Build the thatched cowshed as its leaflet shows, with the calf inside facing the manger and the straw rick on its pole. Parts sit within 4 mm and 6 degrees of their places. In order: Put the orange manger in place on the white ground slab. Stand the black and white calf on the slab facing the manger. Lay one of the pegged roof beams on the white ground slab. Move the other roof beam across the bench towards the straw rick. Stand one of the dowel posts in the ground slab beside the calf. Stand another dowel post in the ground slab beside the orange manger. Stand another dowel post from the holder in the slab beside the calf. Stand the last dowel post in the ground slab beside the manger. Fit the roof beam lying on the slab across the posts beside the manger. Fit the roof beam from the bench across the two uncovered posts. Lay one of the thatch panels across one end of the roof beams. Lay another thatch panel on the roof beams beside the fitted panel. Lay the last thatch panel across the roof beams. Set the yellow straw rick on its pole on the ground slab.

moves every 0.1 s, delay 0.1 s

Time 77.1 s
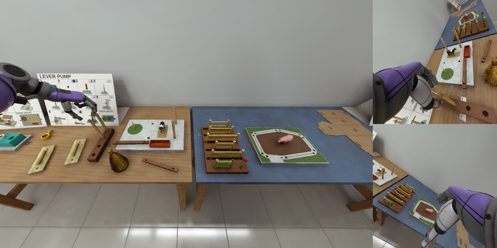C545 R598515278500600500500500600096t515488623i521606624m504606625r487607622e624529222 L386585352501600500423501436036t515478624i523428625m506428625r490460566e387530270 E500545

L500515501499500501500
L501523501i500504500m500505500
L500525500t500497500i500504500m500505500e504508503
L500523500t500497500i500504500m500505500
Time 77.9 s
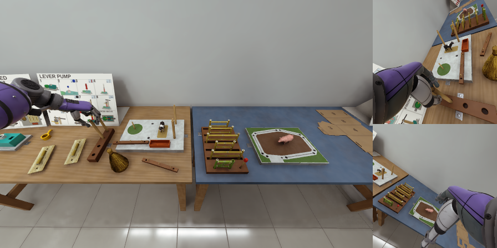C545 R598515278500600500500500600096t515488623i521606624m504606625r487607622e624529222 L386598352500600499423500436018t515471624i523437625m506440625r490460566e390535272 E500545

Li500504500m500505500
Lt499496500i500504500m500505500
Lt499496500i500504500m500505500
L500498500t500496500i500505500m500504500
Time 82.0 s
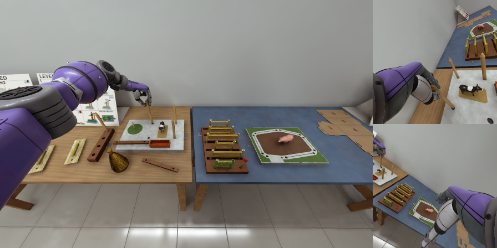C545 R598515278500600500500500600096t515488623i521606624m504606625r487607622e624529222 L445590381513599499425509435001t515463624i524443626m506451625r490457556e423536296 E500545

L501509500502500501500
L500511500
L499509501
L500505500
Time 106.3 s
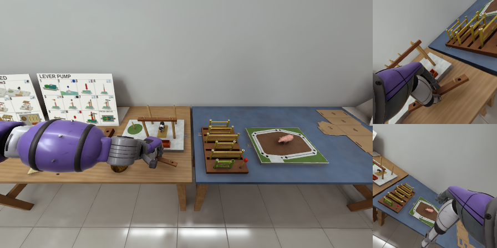C545 R598515278500600500500500600096t515488623i521606624m504606625r487607622e624529222 L466612318500600500473500404011t515469624i524444626m507443625r490460561e393533276 E500545

L500451514499495500500
L499453524499495500500t502482495r500499497
L499458532500494501500
L499467540500494501500
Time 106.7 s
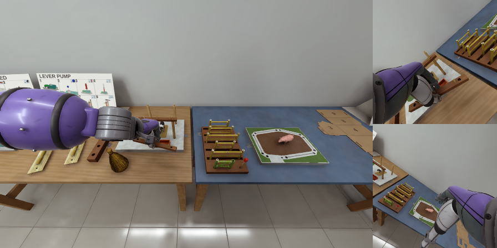C545 R598515278500600500500500600096t515488623i521606624m504606625r487607622e624529222 L466594322500600500479500402011t515470624i523444625m507444625r490460559e392521276 E500545

L499476546500494500500r500499499e516486513
L498485551500495500500e518491515
L498492552501496500500e521495517
L497498553500496500500r500499500
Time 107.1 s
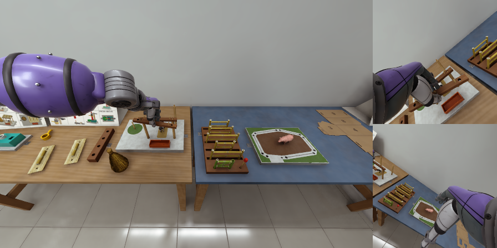C545 R598515278500600500500500600096t515488623i521606624m504606625r487607622e624529222 L466581341500600500488500401011t515470625i523444625m507444625r490458556e398515281 E500545

L497500553501495500500
L498501554501495500500
L498502553501496500500e531507520
L498503549501496500500e532508519
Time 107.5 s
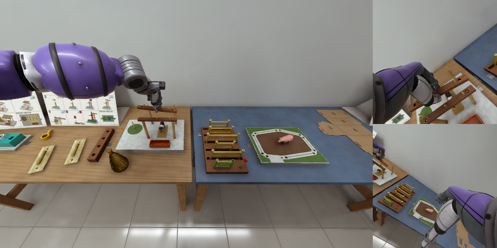C545 R598515278500600500500500600096t515488623i521606624m504606625r487607622e624529222 L464580363500600499494499400011t515470625i523444625m507444625r490457556e408516288 E500545

L498505542501496500500e530511516
L499510529501497500500e523511511
L499514515
L499512505501499501500
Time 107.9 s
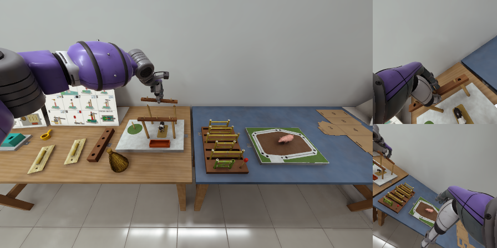C545 R598515278500600500500500600096t515488623i521606624m504606625r487607622e624529222 L464582380501600499499499400011t515470625i523444625m507444625r490457556e420520295 E500545

hold
hold
hold
L500502500501499498500
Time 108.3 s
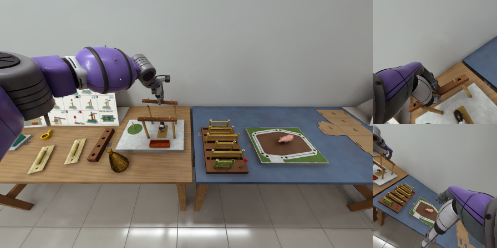C545 R598515278500600500500500600096t515488623i521606624m504606625r487607622e624529222 L464585381500600500500500400011t515470625i523444625m507444625r490457556e422521296 E500545

L500504501501498496500
L499505501501498495500
L499505501501498496500
L500507500
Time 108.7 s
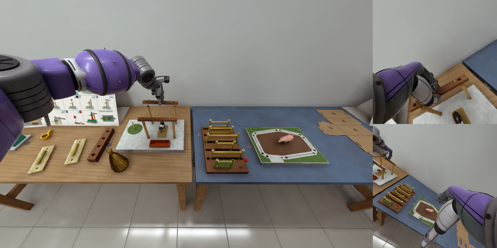C545 R598515278500600500500500600096t515488623i521606624m504606625r487607622e624529222 L464586382504600501502501400011t515470625i523444625m507444625r490457556e421523295 E500545

L500509500500500499500
L500510500
L500509500
hold
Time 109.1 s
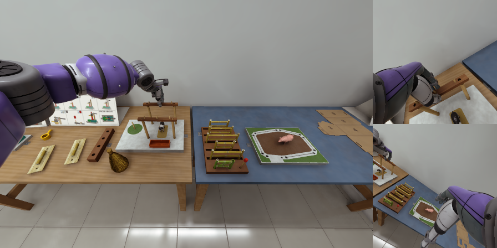C545 R598515278500600500500500600096t515488623i521606624m504606625r487607622e624529222 L464589382506600501503501400011t515470625i523444625m507444625r490457556e420525295 E500545

L500502500
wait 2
Lt501491498i499505499m499504499
Lt500501500i500501500m500501500
Li500499500m500499500
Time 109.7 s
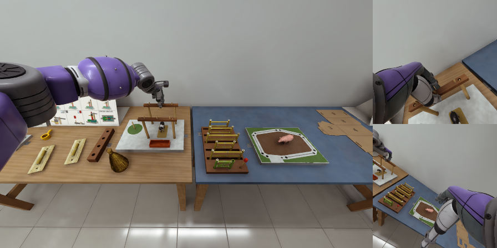C545 R598515278500600500500500600096t515488623i521606624m504606625r487607622e624529222 L464590382506600502503501400012t515470625i523444626m506443625r490457556e421526295 E500545

Lt500501500i500498500m500498500
Lt500501500i500497500m500497500
Lt500502500i500497500m500497500
Lt500507500i500490500m500490500r500501504
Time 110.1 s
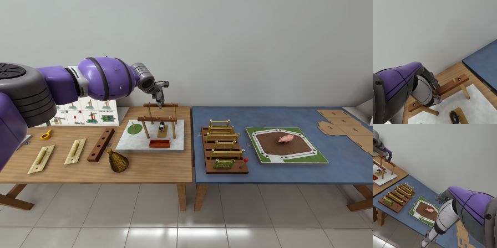C545 R598515278500600500500500600096t515488623i521606624m504606625r487607622e624529222 L464591382506600501503501400016t514472625i523441626m506441625r490457556e421526295 E500545

Lt501505500i500490500r500501505
Lt501502500m500493500r500501505
Lt500499500r500501505
Lr500501505
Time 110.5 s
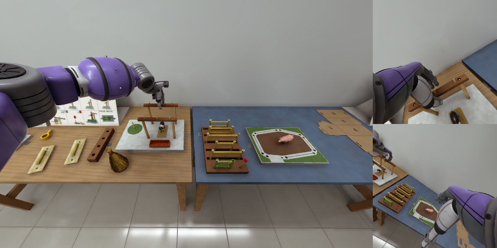C545 R598515278500600500500500600096t515488623i521606624m504606625r487607622e624529222 L464591382506600501503501400031t515477625i523431626m506431625r490458561e421526295 E500545

hold
L500495500
L500486500
L498476498500501500500
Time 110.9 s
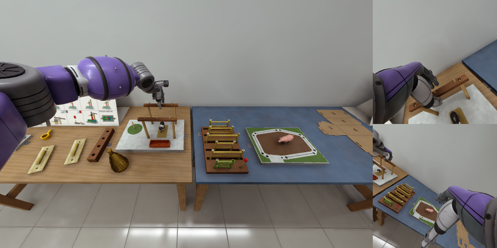C545 R598515278500600500500500600096t515488623i521606624m504606625r487607622e624529222 L464590382506600501503501400031t515476625i523431626m507431625r490459566e420525295 E500545

L495470493500504501500
L488473483500506501500e477481488
L479483469500507501500
L472493459499508502500
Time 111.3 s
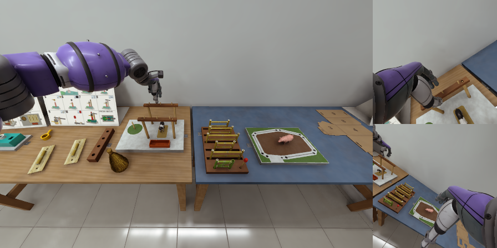C545 R598515278500600500500500600096t515488623i521606624m504606625r487607622e624529222 L460579377505600502497502400030t515476625i523431626m507431625r490459566e415520293 E500545

L471498456499508502500
L470498456499508502500
L471499456499508501500e461499464
L470498457499508501500e464497461
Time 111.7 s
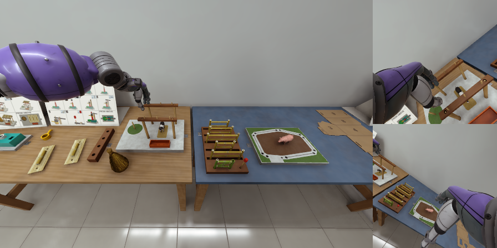C545 R598515278500600500500500600096t515488623i521606624m504606625r487607622e624529222 L449577360503600501486502401030t515476625i523431626m507431625r490459566e397517280 E500545

L470498456499508501500
L472497458499508502500
L474499460498507502500
L478499467499506501500
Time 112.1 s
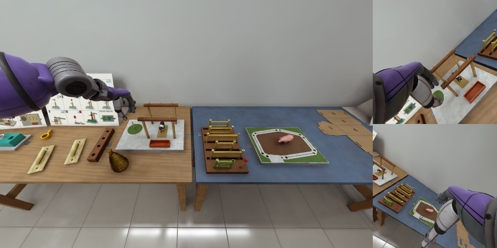C545 R598515278500600500500500600096t515488623i521606624m504606625r487607622e624529222 L437576342501600501475501403030t515476625i523431626m507431625r490459566e384517264 E500545

L483499476499505500500
L490500486
L496500494
hold
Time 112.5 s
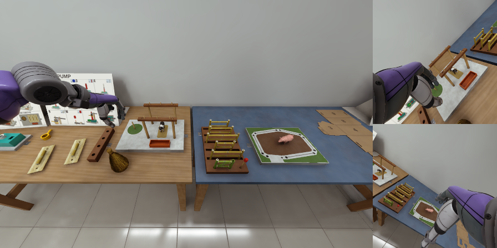C545 R598515278500600500500500600096t515488623i521606624m504606625r487607622e624529222 L431576333500600500470500405030t515476625i523431626m507431625r490459566e377520252 E500545

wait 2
Li500498500
Lt500508501i499489502m499509494
Lt500521501i496476501m498522478
Lt500530499i494472499m499522463
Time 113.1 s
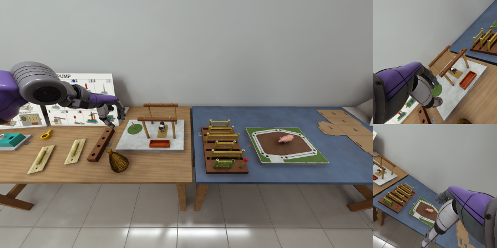C545 R598515278500600500500500600096t515488623i521606624m504606625r487607622e624529222 L431576333500600500470500405033t515478625i523427626m506433624r490459566e377520251 E500545

Lt500527497i494476496m502512462
Li495487497m502503476
Lm500502490
Lt501503499m500502494
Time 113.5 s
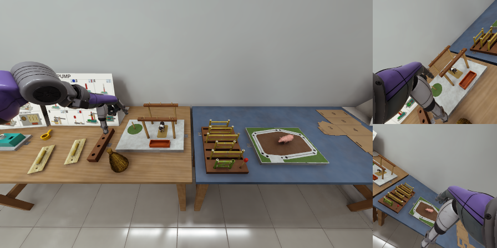C545 R598515278500600500500500600096t515488623i521606624m504606625r487607622e624529222 L431576333500600500470500405069t514509624i516396624m506455580r490459566e377520252 E500545

hold
hold
B500501500
B500503499
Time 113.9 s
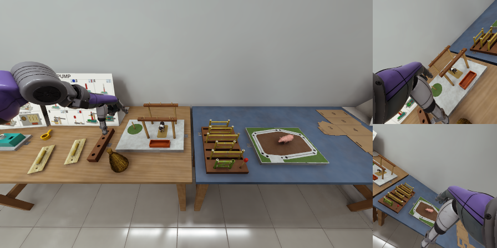C545 R598515278500600500500500600096t515488623i521606624m504606625r487607622e624529222 L431576333500600500470500405072t515512623i515395624m506457575r490459566e377520252 E500545

B499504499
B499505498
B499506498
B499508498
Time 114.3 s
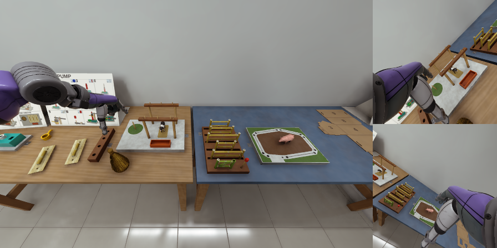C545 R598515278500600500500500600096t515488623i521606624m504606625r487607622e624529222 L431576333500600500470500405072t515512623i515395624m506457574r490459566e377520251 E500545

B498509498
B497511497
B497512497
B497513496
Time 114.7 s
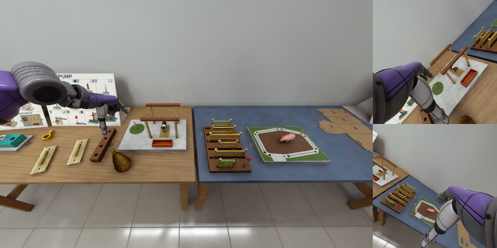C545 R598515278500600500500500600096t515488623i521606624m504606625r487607622e624529222 L431576333500600500470500405072t515512623i515395624m506457574r490459566e377520251 E500545

B497514496
B497515496
B497517496
B497518495
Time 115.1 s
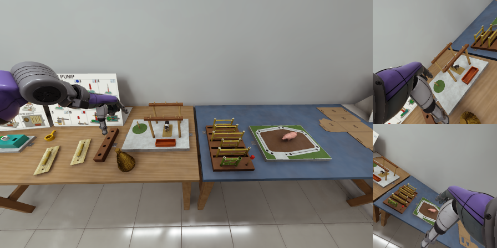C545 R598515278500600500500500600096t515488623i521606624m504606625r487607622e624529222 L431576333500600500470500405072t515512623i515395624m506457574r490459566e377520251 E500545

B496519494
B496520494
B495522494
B495523494
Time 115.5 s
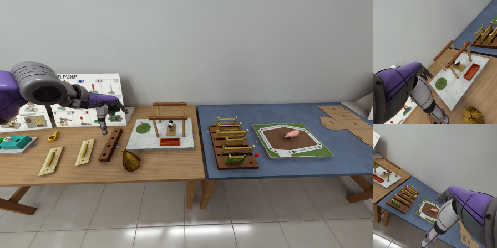C545 R598515278500600500500500600096t515488623i521606624m504606625r487607622e624529222 L431576333500600500470500405072t515512623i515395624m506457574r490459566e377520251 E500545

B495525493
B495525493
B495526493
B495527492
